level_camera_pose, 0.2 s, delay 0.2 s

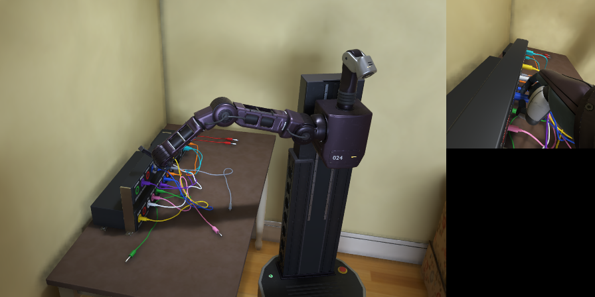R -261 897 1441, -47 86 20, 38 -1 93, 0, tips 9 31 89, 15 50 92, 6 38 53, -8 36 47, -18 35 43. Base. Camera 1054, 1 48 88, 100 -1 0
R435724610453586520538499593000t500500500i500500500m500500500r500500500l500500500 B500500500

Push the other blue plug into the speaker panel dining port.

R434724610454586519538500593000t509522485i506475480
